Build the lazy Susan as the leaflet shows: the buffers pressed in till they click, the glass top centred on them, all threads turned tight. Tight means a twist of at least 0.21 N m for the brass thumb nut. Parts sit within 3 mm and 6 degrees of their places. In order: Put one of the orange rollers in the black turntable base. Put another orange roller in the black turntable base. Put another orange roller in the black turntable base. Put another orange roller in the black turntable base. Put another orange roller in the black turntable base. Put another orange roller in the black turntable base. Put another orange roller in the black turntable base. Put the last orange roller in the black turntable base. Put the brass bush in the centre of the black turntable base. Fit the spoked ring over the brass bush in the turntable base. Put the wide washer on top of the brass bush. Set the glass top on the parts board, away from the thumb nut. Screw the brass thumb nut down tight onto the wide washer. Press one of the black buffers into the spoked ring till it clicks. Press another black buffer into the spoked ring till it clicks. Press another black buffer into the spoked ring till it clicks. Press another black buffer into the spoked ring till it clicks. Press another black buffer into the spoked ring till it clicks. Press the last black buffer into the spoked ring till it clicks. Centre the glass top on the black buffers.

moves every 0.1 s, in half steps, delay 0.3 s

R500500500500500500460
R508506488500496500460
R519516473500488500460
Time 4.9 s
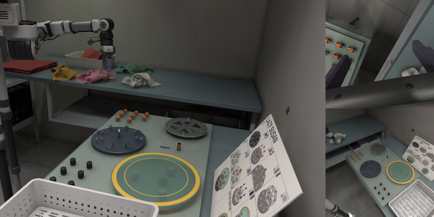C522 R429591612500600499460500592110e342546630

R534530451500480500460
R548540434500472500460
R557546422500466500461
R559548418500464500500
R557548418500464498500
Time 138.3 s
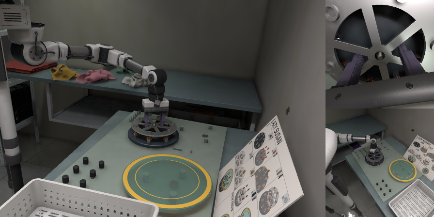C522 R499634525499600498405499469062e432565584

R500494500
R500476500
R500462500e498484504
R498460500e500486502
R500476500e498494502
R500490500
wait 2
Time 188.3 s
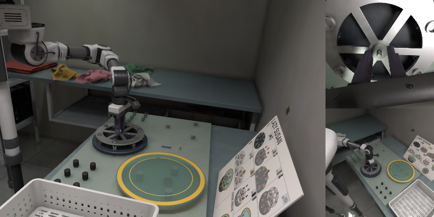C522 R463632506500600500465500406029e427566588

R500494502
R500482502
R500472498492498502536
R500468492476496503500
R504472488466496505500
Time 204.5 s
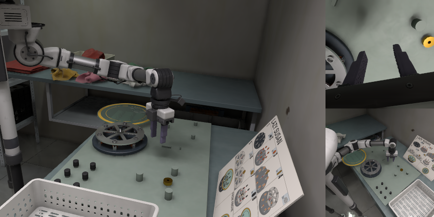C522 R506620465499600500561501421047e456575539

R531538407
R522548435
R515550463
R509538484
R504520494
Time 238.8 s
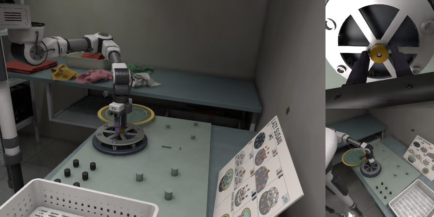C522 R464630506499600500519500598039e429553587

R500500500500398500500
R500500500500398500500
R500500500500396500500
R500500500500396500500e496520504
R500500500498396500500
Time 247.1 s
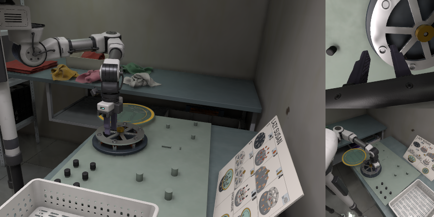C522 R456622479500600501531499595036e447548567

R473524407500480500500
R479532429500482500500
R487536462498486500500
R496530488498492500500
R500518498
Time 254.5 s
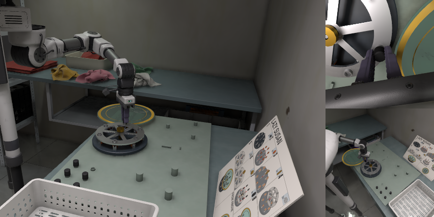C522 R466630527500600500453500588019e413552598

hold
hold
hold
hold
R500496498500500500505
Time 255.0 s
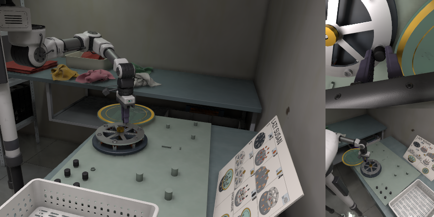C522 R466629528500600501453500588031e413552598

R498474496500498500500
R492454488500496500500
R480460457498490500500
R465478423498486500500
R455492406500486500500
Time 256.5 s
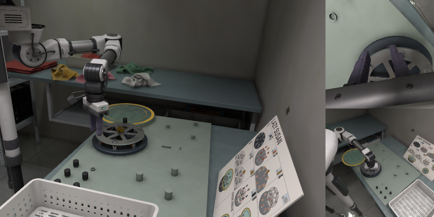C522 R441622477500600501430500572036e448551565

R465540425498484502500
R480544455498488500500
R493536482500492500500
R498524496
R500514500498498500500
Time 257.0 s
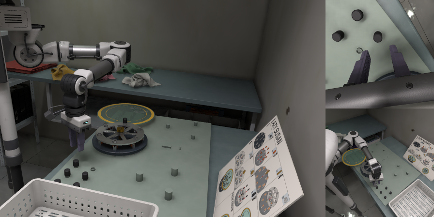C522 R432629456500600501421499562036e458556541

R500506500
hold
hold
R500522502500498500500
R500542502500496500500
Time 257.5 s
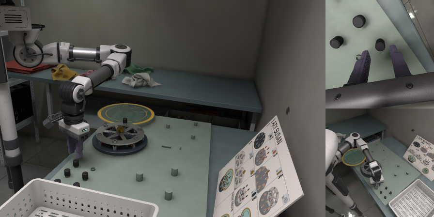C522 R432633455499600500420500560036e458558540

R500542500
R500530500
R500520500
R500512500
hold
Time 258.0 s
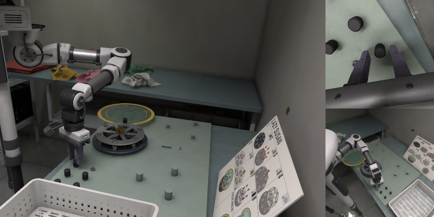C522 R431640456499600500419499559036e458562539

hold
R500500500500500500465
hold
hold
hold
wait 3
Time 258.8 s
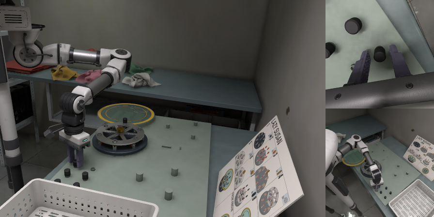C522 R431642456499600500419499559036e458563539

hold
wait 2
R500472500500496500500
R502442502500492500500
R512418512500488500500e495462526
R523412527500482500500
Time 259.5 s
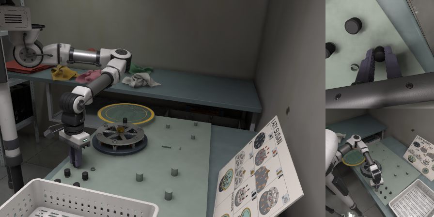C522 R431640455499600500418499558019e458562539

R542432552502480500500
R561462572502480500500
R573482583500482500500
R575492587500482500500
R575494587500482500500
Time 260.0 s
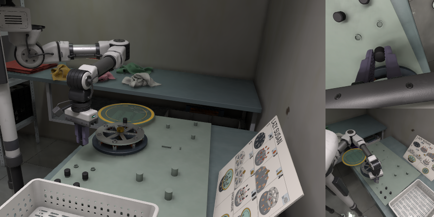C522 R440622466500600500410500544019e454552554

R575494585500482500500
R575492585502482500500e454500560
R575492585502482500500
R575494585500484498500
R573494585500484498500
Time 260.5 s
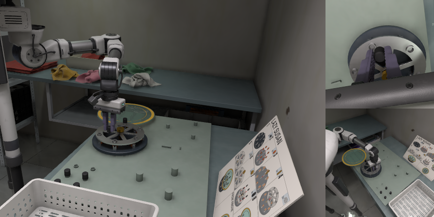C522 R458620486499600500405499530019e443550572

R573492585500482500500
R569494579502484500500
R548506556502488500500
R527518531500490498500
R512518512500494498500
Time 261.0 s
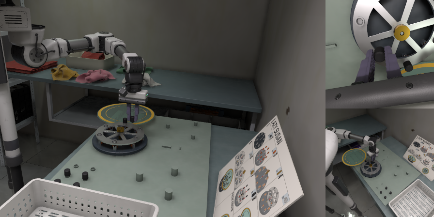C522 R480618511499600500401499513019e431550585

R504510504
hold
hold
hold
R500516498500498500500
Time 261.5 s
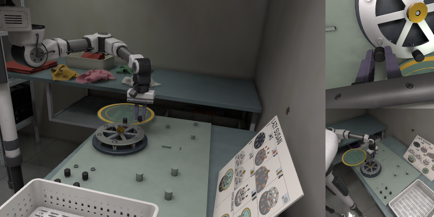C522 R484621515500600500400500509019e430551586

R500530496500496500500
R500534498
R500528500
R500520500
R500514500
R500514500
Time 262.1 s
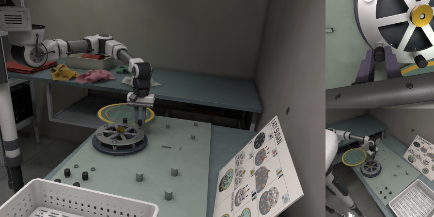C522 R484626515500600500400500507019e431554586

R500518500
R500520500
R500526500
hold
hold
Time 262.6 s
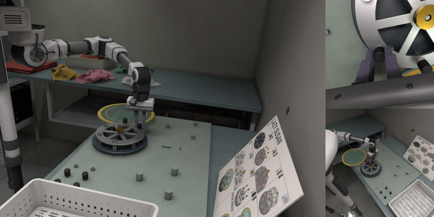C522 R484630515500600500400500507019e431556586

R500516500
R500508502
R500502502
R500496502
hold
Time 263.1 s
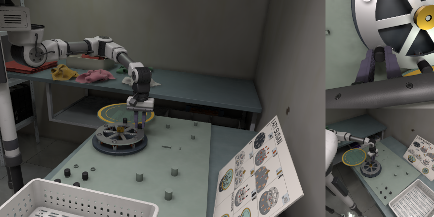C522 R484630515500600500400500507019e431556586

hold
hold
R502496500500500500512
hold
hold
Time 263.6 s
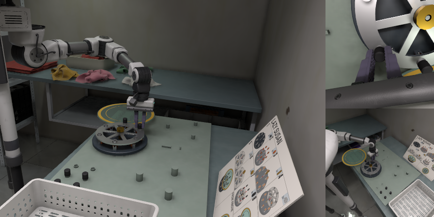C522 R484630515500600500400500507019e431555586

hold
hold
hold
R498488500500498500505
R496464498500496500500
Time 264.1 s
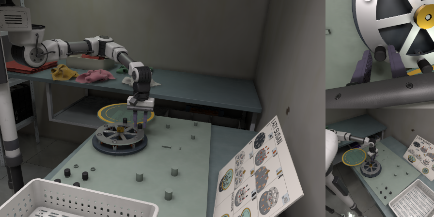C522 R484629515500600500400500507031e431555586

R487456477500494500500
R472466443500490500500
R461482419500488500500e533498469
R455494410500486500500
R453502408500486502500
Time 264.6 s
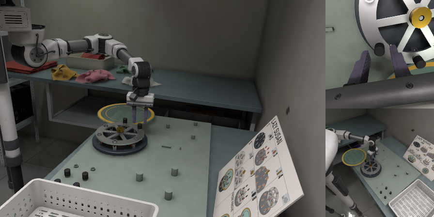C522 R483623513500600500400500504036e431552586

R453504406500486500500
R453504406500488500500
R453502406500488500500
R453502406498488500500
R453502406498488500500
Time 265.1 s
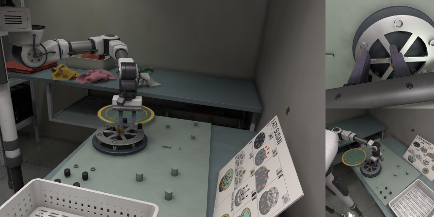C522 R470621487500600500400500491036e444552570

R453502406500486502500
R453504406500486502500e539512413
R453504406498488500500e531514411
R453504408498488500500
R455514414500486500500
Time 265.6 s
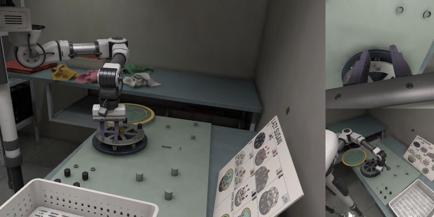C522 R457622462499600501402500479036e456553549

R463530425500486500500
R472544447500488500500
R487540474498492500500
R498528492498494500500
R500518498
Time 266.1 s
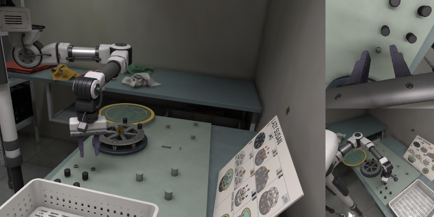C522 R446626441499600501405500468036e460556529

hold
R500504500
hold
hold
hold
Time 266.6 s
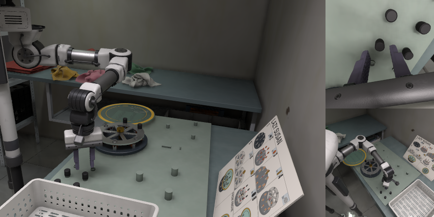C522 R445632438499600500407500464036e461560525

R500520500500498500500
R500540502
R500544502500498500500
R500532500
R500520498
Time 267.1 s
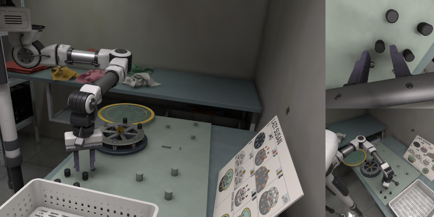C522 R445636438499600500407499463036e461560525

R500512500
hold
hold
R500500500500500500464
hold
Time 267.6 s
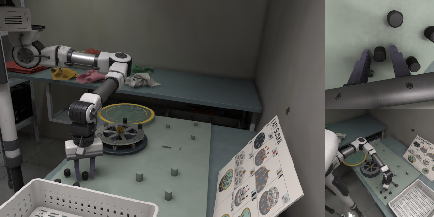C522 R445642438499600500407499462036e461564524

hold
hold
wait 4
R500472500500496500500
R500442504500492500500
R499422522500488500500
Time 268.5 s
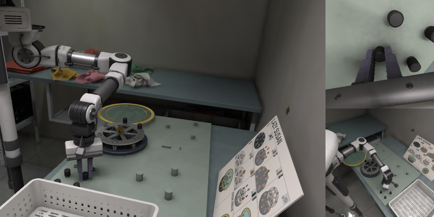C522 R445642438499600500407499462019e461564524

R500418546500482500500e494462550
R501440576502480500500
R500468600502480500500
R500484612500482500500
R502488614500482502500
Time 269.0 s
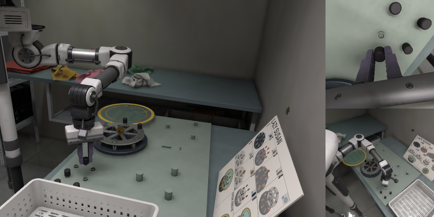C522 R445625445500600500412500452019e459556535

R502492612502482502500
R502492612502482500500
R500490612502482500500
R500490612500484500500
R502490612500484500500e404494601
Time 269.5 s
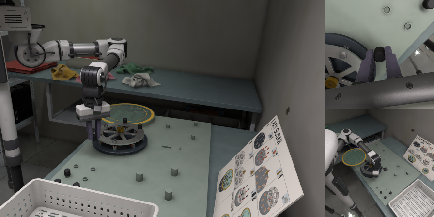C522 R445622471499600500421499439019e450553561

R502490612502482500500e399496592
R502490610502482502500
R500494602502484502500
R501506574502488500500
R500516542500490500500
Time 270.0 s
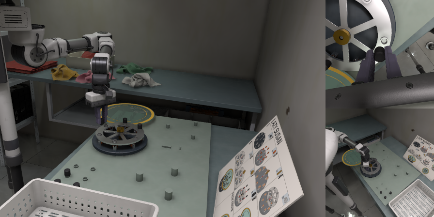C522 R446619501500600500431500427019e427550589

R501516516500494500500
R502510506
hold
hold
hold
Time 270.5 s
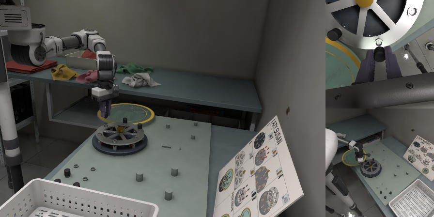C522 R446621518499600500440499420019e410550600

R500514500500498500500
R500530500500496500500
R500534500
R500528500
R500520500
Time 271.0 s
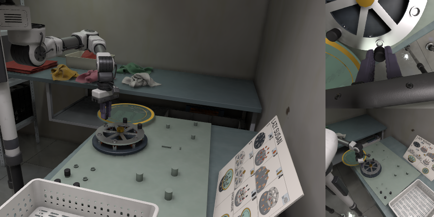C522 R446624518499600500441500419019e410551599

R500516500
R500516500
R500516500
R500520500
R500526500
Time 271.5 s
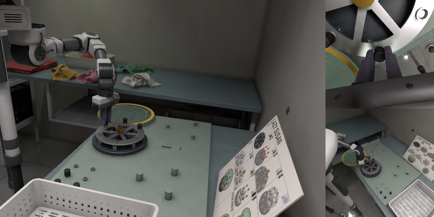C522 R446629518499600500441500419019e411554599

hold
hold
R500516500
R500506500
R500500500
R500496500
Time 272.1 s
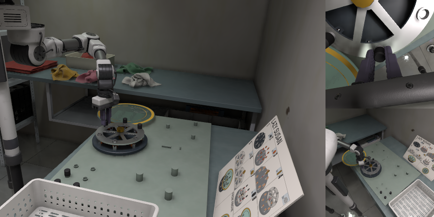C522 R446630518500600500441500419019e411554599

R500494498
hold
hold
R500496500
R500496500500500500512
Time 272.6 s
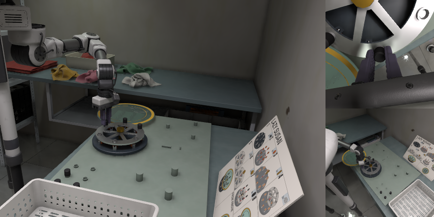C522 R446630518499600500441500419019e411554599

hold
hold
hold
hold
hold
R500496500500500500506
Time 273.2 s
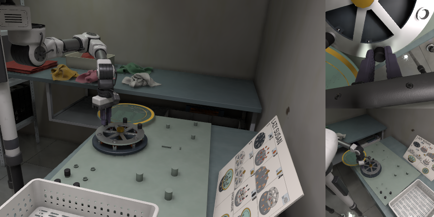C522 R446629518499600500441500419029e411554599

R500474500
R498454492500496500500
R489456460500490500500
R483470423500486500500
R480486401500486500500
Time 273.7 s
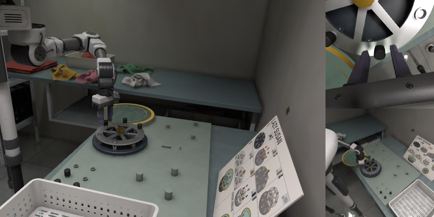C522 R446627518499600500441500419037e411552599

R478498393500486500500
R476504391498486500500
R478506393498484500500
R478506393500484500500
R476506391500486500500
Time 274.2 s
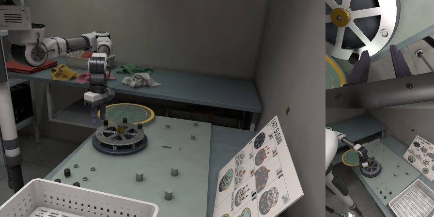C522 R441620496499600501452500412037e435551582

R476506391498486500500e568518386
R478504393498486500500e556518386
R478504393500486500500e548518380
R476508393500484500500e537514377
R480524403498484500500
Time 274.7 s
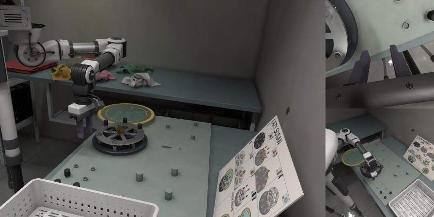C522 R435621467499600501465500406037e455554551

R483538419498484500500
R490542452498488500500
R495538480498492500500
R500526496
R500514500
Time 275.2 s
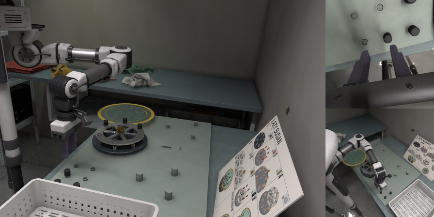C522 R429628442499600501478501402037e461560525

R502506500
hold
hold
hold
R498522500500498500500
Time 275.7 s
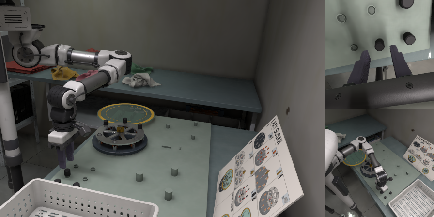C522 R429632441499600500480500402037e461562524

R498542502502496498500
R500544500
R500532500
R500520500
R500510500
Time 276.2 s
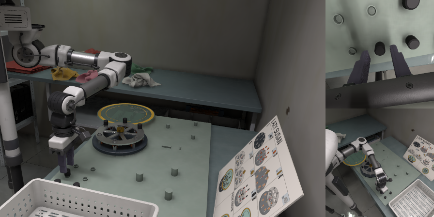C522 R429639441500600501482501402037e461565523

R500506500
R500502500
hold
R500500500500500500464
hold
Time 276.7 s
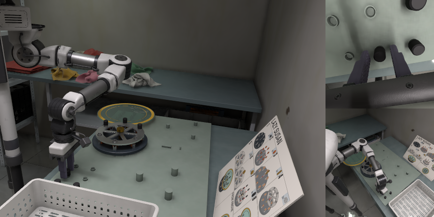C522 R429642441500600501482501402037e460567523

hold
hold
hold
hold
hold
hold
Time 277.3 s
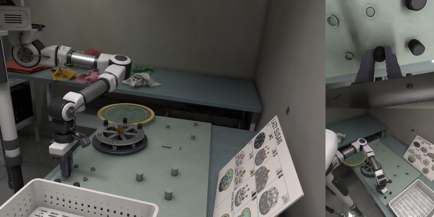C522 R429642441500600501482501402019e460567523

R500474500500496500500
R502448502500494500500
R513426515500488500500
R527422529500482502500
R548440548500480502500
R566464564500480500500
R573480573500480500500
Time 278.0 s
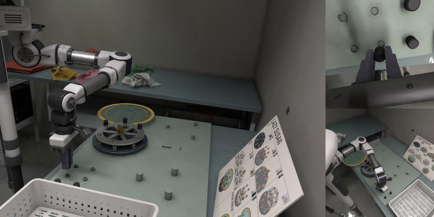C522 R431630443500600501489501401019e460559528

R575488575500482500500
R575490575500482500500e471498583
R575490575500482500500
R575490573500482500500
R575490573502484500500
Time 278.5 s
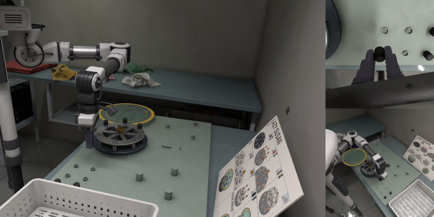C522 R449622461499600500507500400019e454556552

R575490575502484500500
R573490575500482500500
R571490573500482498500
R568492567500484498500
R546504546500488500500
